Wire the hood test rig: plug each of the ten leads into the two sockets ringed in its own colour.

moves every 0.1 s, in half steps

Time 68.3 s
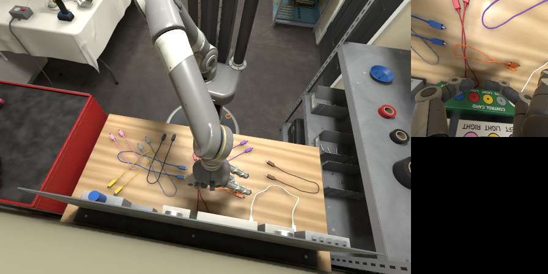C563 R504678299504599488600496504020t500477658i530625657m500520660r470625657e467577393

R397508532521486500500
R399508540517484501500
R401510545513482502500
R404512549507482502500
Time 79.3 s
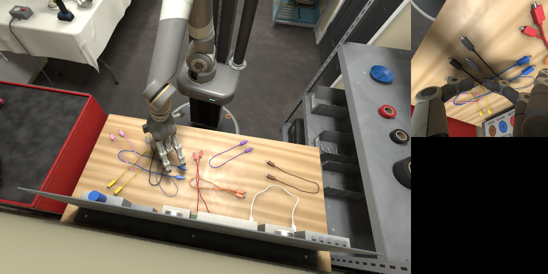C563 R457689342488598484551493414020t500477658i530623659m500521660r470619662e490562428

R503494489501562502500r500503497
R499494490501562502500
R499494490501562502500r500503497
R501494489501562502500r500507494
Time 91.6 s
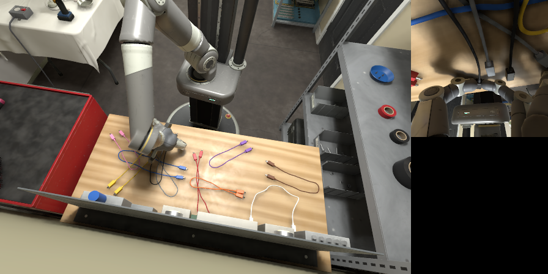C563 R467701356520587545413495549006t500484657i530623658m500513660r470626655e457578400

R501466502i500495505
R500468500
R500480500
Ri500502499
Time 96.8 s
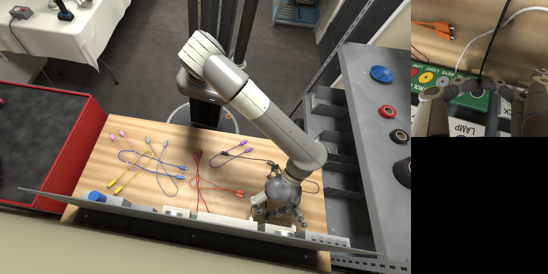C563 R556688277478586454598519490006t500484657i530617664m500513660r470626655e496595364

hold
hold
R500500500
hold
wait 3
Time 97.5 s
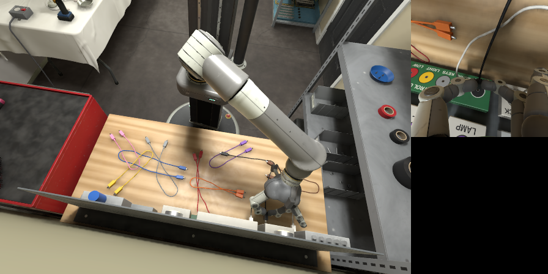C563 R555688276478586454598519490006t500484657i530617664m500513660r470626655e496595364

R498502492502500499500
R498502486504498499500
R497502482
R497500484
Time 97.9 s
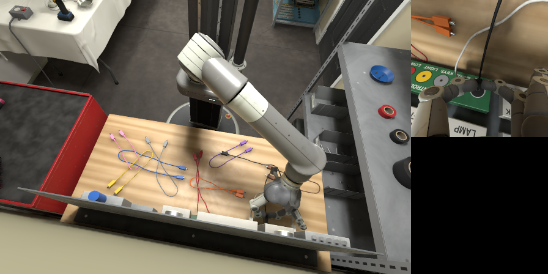C563 R555689274479587455598519491006t500484657i530617664m500513660r470626655e496597362

R499498488
R497500488
R497500488
R499500488
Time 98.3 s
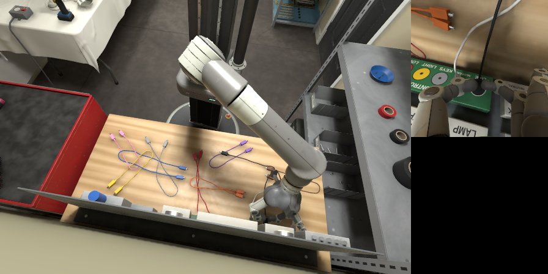C563 R555689271479587455598519491006t500484657i530617664m500513660r470626655e496598361

R498502486
R497502484
R497504482
R496504480
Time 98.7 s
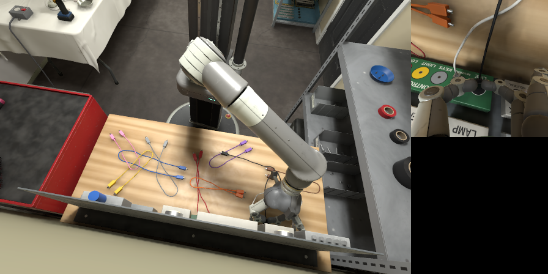C563 R555689270479587455598519491006t500484656i530617664m500513659r470626655e497599361

R497504476
R497506476
R496504480r500501499
R497504482r500503496
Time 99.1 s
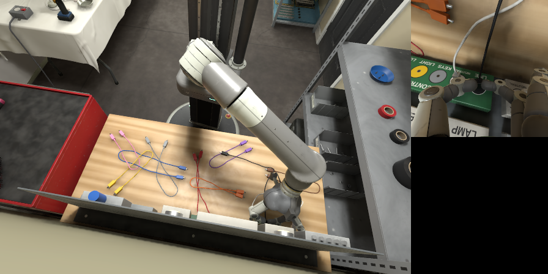C563 R554689269479587455598519492006t500484656i530617664m500513659r470627655e497599360

R499504488
R499502496r500504496
R501502502r500505494
R502500506r500505495
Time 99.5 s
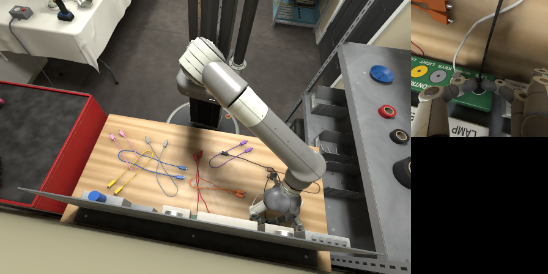C563 R554689269479587455598519491006t500484657i530617664m500513659r470628653e497598361

R502500506r500498502
Rr500498502
Rr500497503
Rr500497503
Rt500501500i500503497m500486492
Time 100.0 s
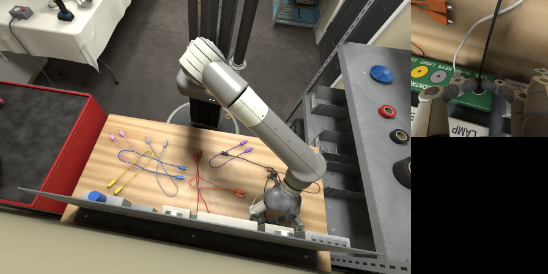C563 R554689269479587455598519491006t500483657i530617664m500513660r470627654e497598361

Rt500492501m500510500r500498502
Rt500491501m500512500r500499501
R499500504i500505496m500513500
Rt500497500i500506495m500506501r500498501
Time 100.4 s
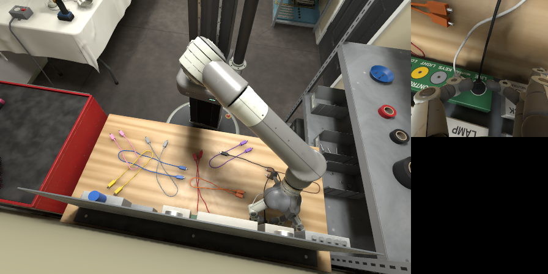C563 R554689270479587455598519491025t500475658i530615665m500524660r470626656e497598361

Rt500501500m500499501
Ri500505496r500499501
Ri500505496m500497500
Ri500505496
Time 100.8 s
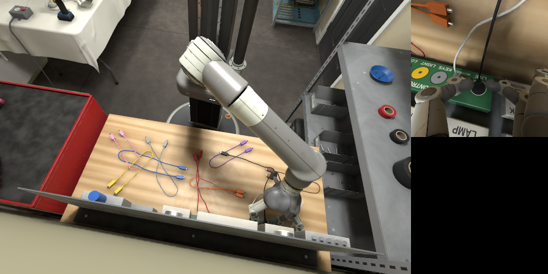C563 R554689270479587455598519491021t500477658i530619662m500521660r470625657e497598361

Ri500505496
Ri500505496
Ri500505495
R501496504
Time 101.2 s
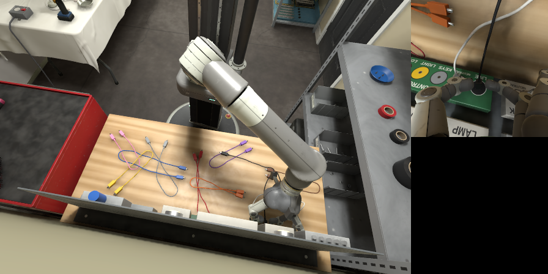C563 R554689270479587455598519491021t500477658i530624658m500521660r470625657e497598361

R501484518500502500500i500504496e494490508
R500468537500506500500e491476519
R491450555499516498500i500501499
R482438566500528494500i500499501
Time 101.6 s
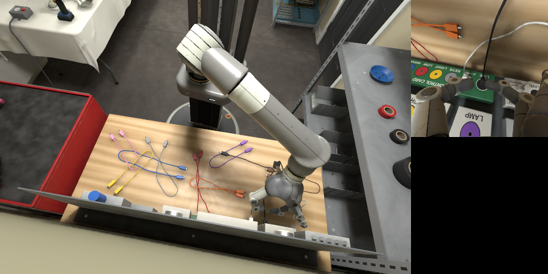C563 R553681280477587457597517482021t500477658i530626655m500521660r470624657e495593366

R466440562500540492500
R453450553500552492500
R452466549499558490500
R454478551497560490500e493480525
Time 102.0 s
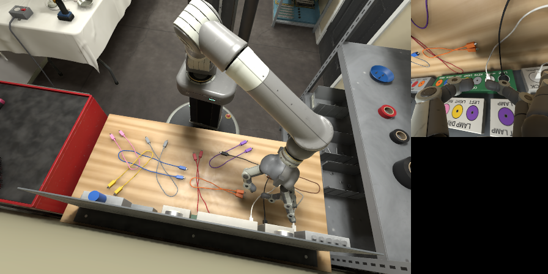C563 R544671292468588466584509446021t500477658i530625656m500521660r470624657e493583376

R457488558498560492500
R462498563498558494500
R466508570497558497500
R470514575497560497500
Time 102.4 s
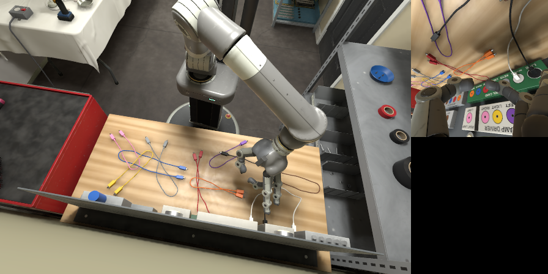C563 R536671307460589479553504415021t500477658i530625656m500521660r470624657e492579382

R473518579497558497500e495488518
R476524582497558497500e490490517
R476534584495558497500e492490515
R478542581496556499500
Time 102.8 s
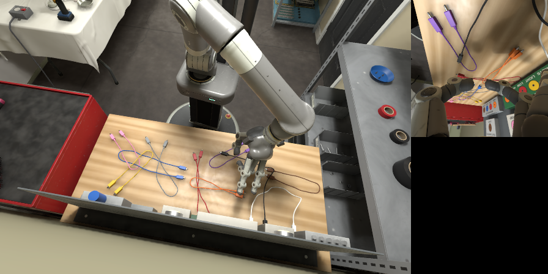C563 R530678325456590494511499401021t500477658i530625656m500521660r470624657e491576386

R479558573498552499500
R482570559498542499500
R490568536498526499500
R497554518500512500500
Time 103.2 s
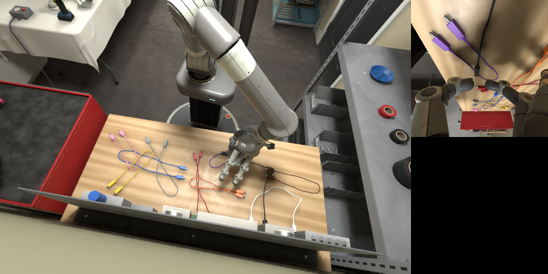C563 R527692337456590504484496401021t500477658i530625656m500521660r470624657e489577385

R500530506
hold
R498498501499500498500
hold
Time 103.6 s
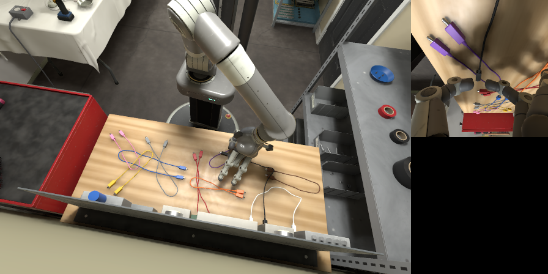C563 R527694337457590505483497401021t500477658i530625656m500521660r470624657e489579382

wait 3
R500500500
hold
hold
R498508501500504506500
R496514501500506515500
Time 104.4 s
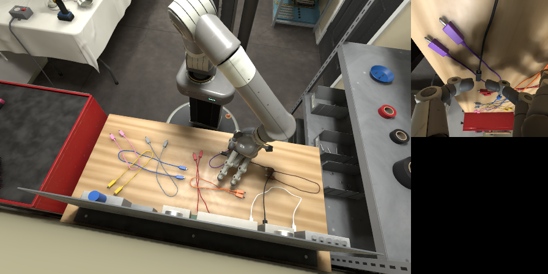C563 R526695337454589505481496402021t500477658i530625656m500521660r470624657e490579382

R494524500501508518500
R492528500502508520500e528532459
R490526503501506516500e521528465
R494520502501504510500
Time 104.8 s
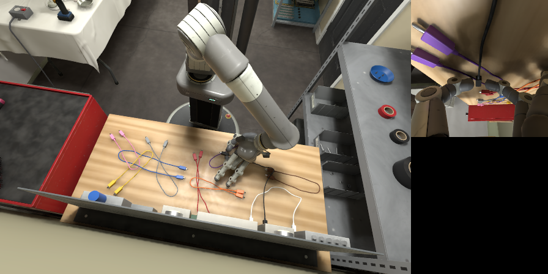C563 R525701338443582509477494403021t500477658i530625656m500521660r470624657e496585374

R497514503
R500510500
hold
Ri500498502
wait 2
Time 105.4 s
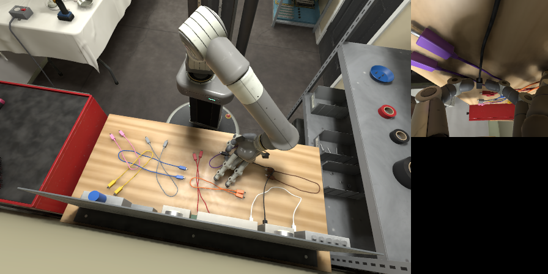C563 R524702338443581509476494403020t500477657i530626656m500521660r470624657e497586372

Ri500497503
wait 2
Rt500504501i500498501m500495500
Ri500499501
Rt500501501m500495500
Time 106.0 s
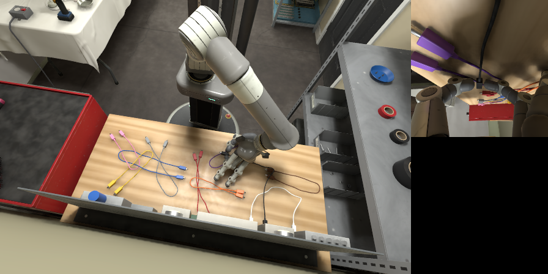C563 R525702338443581509476494403016t500479658i530626656m500518660r470624657e497586372

Rt500498500m500495500
Rm500495500
Rt500498500m500495500
Rm500495500
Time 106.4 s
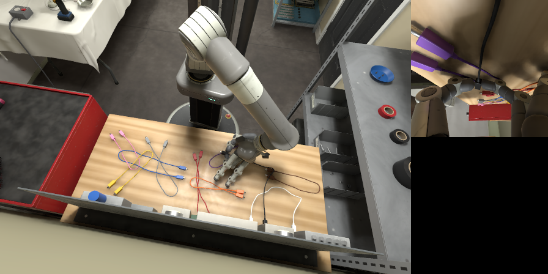C563 R524702338443581509477494403011t500478657i530626656m500513660r470624657e497586372

Rt500504499i500498502m500494497
Rt500513495i500495504m500481488r500497503
Rt500521489i500491507m500471477r500493506
Rt500523487m500468474r500491508
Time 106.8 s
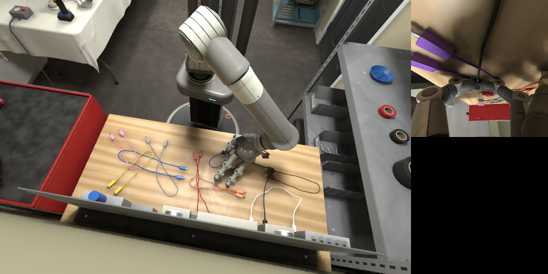C563 R525702338443581508476493403006t500481656i530626656m500511660r470622660e497586372

Ri500493506m500467474r500492507
Ri500493506r500492506
Rt500521487i500493506m500466473r500492505
Rt500522487r500494504
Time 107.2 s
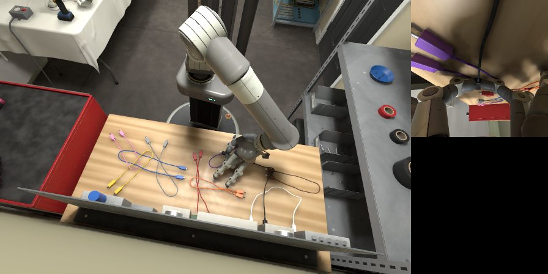C563 R525702337442581508476493403006t500482656i530624657m500511660r470611668e497586372

Rr500494504
Ri500502498r500516487
Ri500503497m500465472r500516488
Ri500504497r500515488
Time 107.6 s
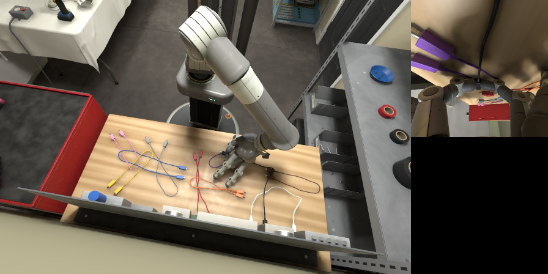C563 R525702338443581508476493403006t500482657i530626655m500512661r470618662e497586372

R498504501r500508493
hold
Rt500521487i500497503
Ri500494506
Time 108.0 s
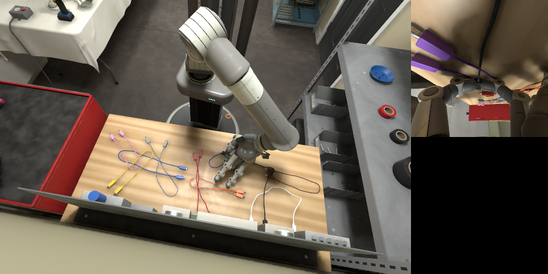C563 R525702338443581509477494403006t500482657i530628653m500512661r470626656e497586372

hold
hold
Ri500500499
Ri500504496
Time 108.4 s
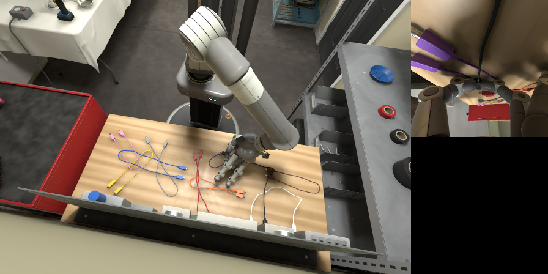C563 R525702338443581508477494403006t500482657i530627655m500512661r470626656e497586372

hold
Ri500505495
R498496501i500502498
R498482501i500499500
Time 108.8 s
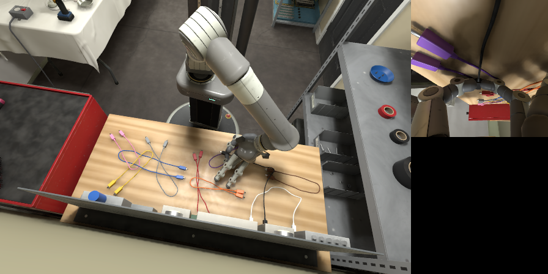C563 R525701338443581509477494403006t500482657i530631651m500512661r470626656e497586372

R498470501
R500464500
R500474500
R500488500
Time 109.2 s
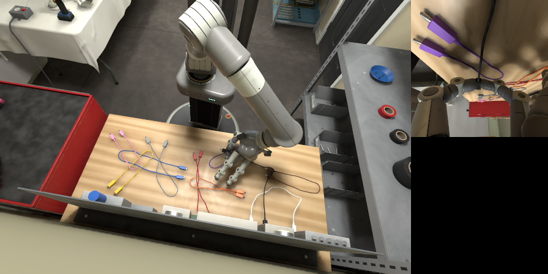C563 R524695338443581509477494403006t500482657i530626655m500512661r470626655e496583376

hold
hold
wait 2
R503476497500496500500
R508448493499490498500
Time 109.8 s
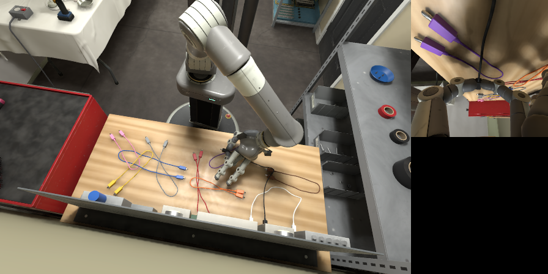C563 R525693337442581509478495403006t500482657i530626655m500512661r470626655e497582378

R524426481501478498500e504476536
R538420464503462497500e509480533
R550426450503450497500e515484525
R559432445503444497500
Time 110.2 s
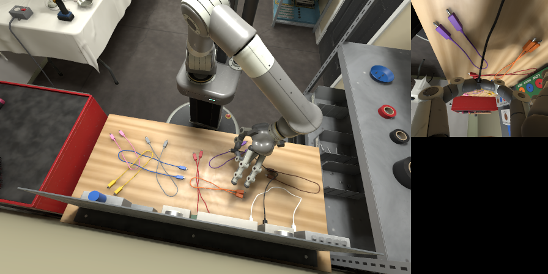C563 R533676330444583495504497400006t500482657i530626655m500512661r470626655e498577385

R561444443506440498500
R562454440506438498500
R565464437506438498500
R569470436508440498500
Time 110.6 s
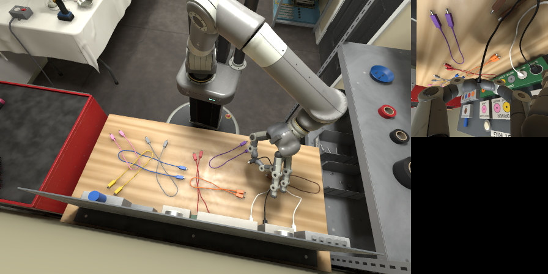C563 R547666316453585475549501413006t500482657i530626655m500512661r470626655e502576386

R572482433508440498500e508522471
R576494432508442500500e509528460
R578510432506446500500e520536453
R578522432506450500500e525542451
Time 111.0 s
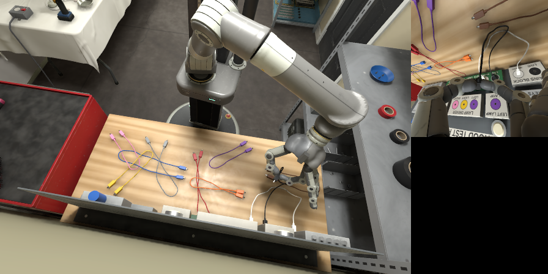C563 R564664301467587463581506442006t500482657i530626655m500512661r470626655e505582378

R577536434507456502500e531552447
R575546437505460503500
R572554440505464503500
R568558441504468501500
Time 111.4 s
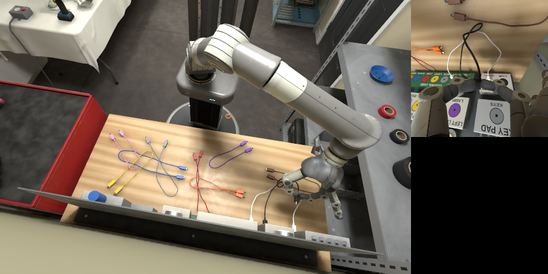C563 R581673287477588460595512470006t500482657i530626655m500512661r470626655e514595366

R563562436504472501500
R554564434503474503500
R536558444502482501500
R517546458500490500500
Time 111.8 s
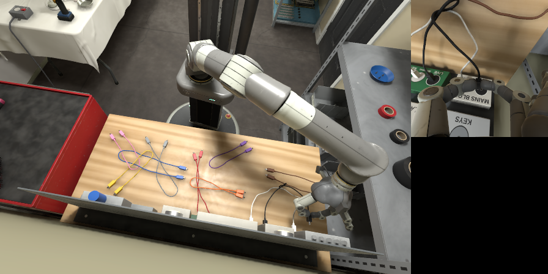C563 R593686273482590459598515489006t500482657i530626655m500512661r470626655e525610359

R503524476
hold
hold
hold
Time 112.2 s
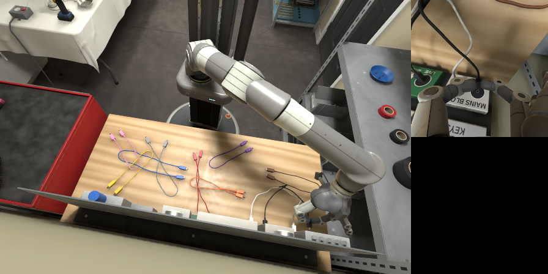C563 R593688270483589459598514490006t500482657i530626655m500512661r470626655e526613357

R500502500
hold
hold
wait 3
R498500492502498499500
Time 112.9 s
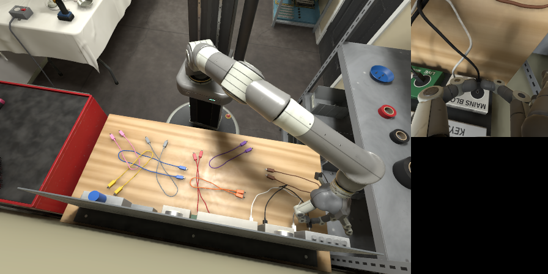C563 R593689270483589459598514490006t500482657i530626655m500512661r470626655e526613357

R498500486
R497500482502500499500
R497500484e502516493
R498500486
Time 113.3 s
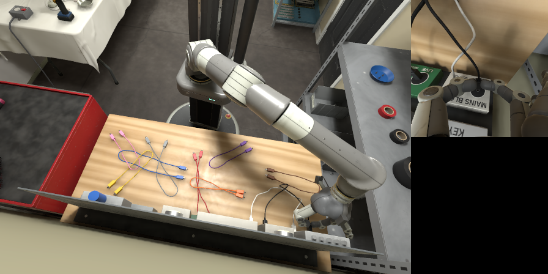C563 R593689267484590460599514491006t500482657i530626655m500512661r470626655e527616356

R497500488
R499500490
R499500490
R497500488
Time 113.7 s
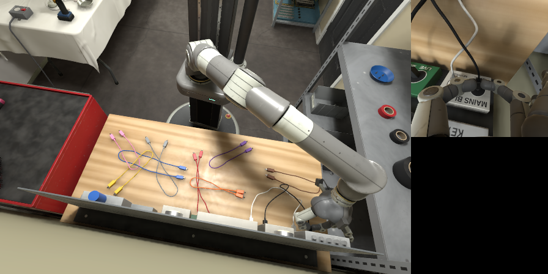C563 R593689265484590460599514491006t500482657i530626655m500512661r470626655e528618355

R496502485
R495502483
R496502480
R495502476
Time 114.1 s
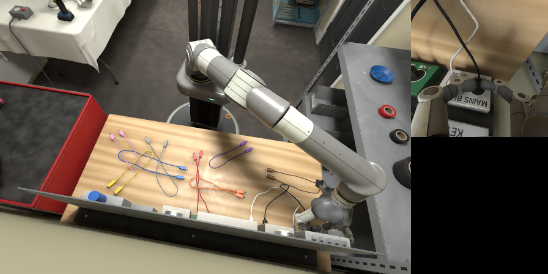C563 R593689264484590460599514491006t500482657i530626655m500511661r470626655e529619355

R495504474
R494506481
R495504483
R495502489
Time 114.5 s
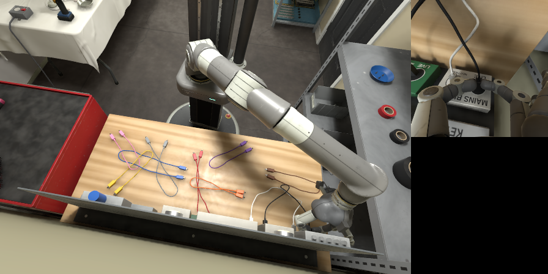C563 R592689263483590460599514490006t500482656i530626655m500512661r470626655e530620355

R497502497
R499500502
R498500507
R498500507
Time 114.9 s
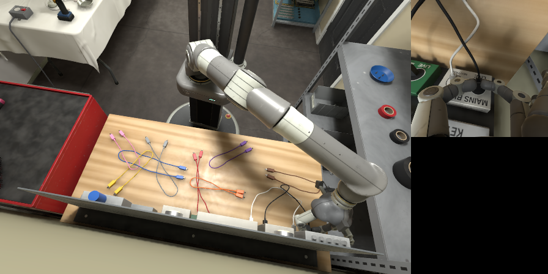C563 R592689263483590459599514491006t500483657i530626655m500512661r470626655e529618355

hold
hold
Rt500511494i500500501m500480488
Rt500500499i500501500m500499500
Rt500498500i500499501m500501500
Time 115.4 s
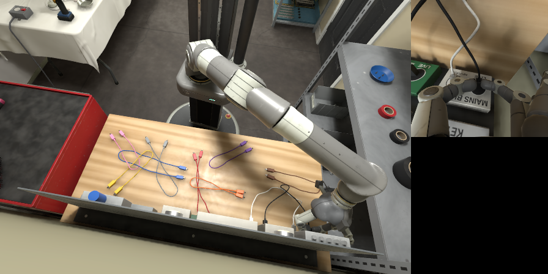C563 R592689264483590459599514491007t500482657i530627655m500513662r470626655e529618355

Rt500497500i500500499m500502500
Rt500496500m500502499
Rt500493501i500499500m500508499
Ri500499501m500508498r500499501
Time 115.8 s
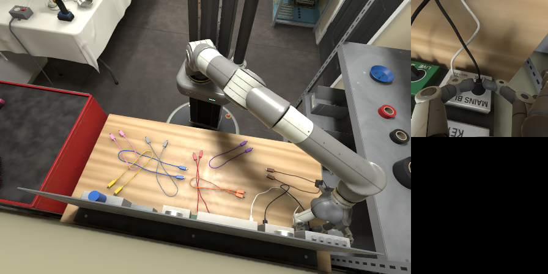C563 R592689264483590460599514491017t500477657i530624656m500518661r470626655e528618355

Rt500498501i500500501m500506499
Rt500501500i500499501m500501499
Rt500502500i500499501r500499501
hold
hold
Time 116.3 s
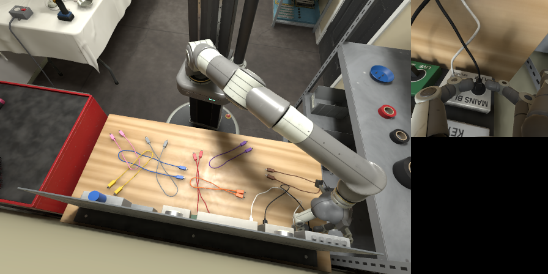C563 R592689264484590460599514491021t500477657i530624657m500521660r470625657e528618355

R500486521t500501500m500497499
R494472543502498499500t500507497i500498502m500489494r500496504
R474462560503496497500t500501500i500501500m500497499r500499500e439440513
R447462561507494496500t500508497i500497503m500488495r500496503e413432517
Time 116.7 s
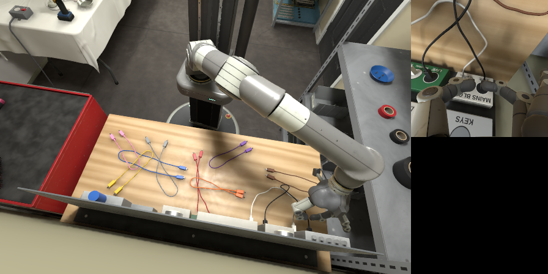C563 R589683274486591460599513494011t500480656i530624657m500515657r470622659e521609358

R423470549509490495500t500500501i500501499m500503503r500502498e401438518
R407482537511488495500t500502499i500498502m500496499r500500501e395450518
R398492521513488496500t500498502i500502498m500506504r500503498e397464517
R395496512515490496500e404474515
